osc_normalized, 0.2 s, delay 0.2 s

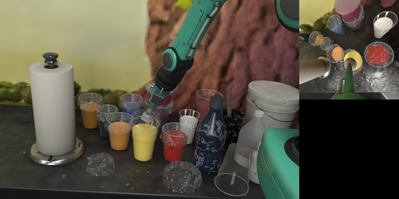R 342 -457 152, 25 -41 -88, -93 15 -34, 0. Camera 363 390 595, -3 -91 -40, -100 0 7

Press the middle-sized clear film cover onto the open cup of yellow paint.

[0.003, -0.007, -0.030, 0.059, 0.029, 0.001, 1.00]
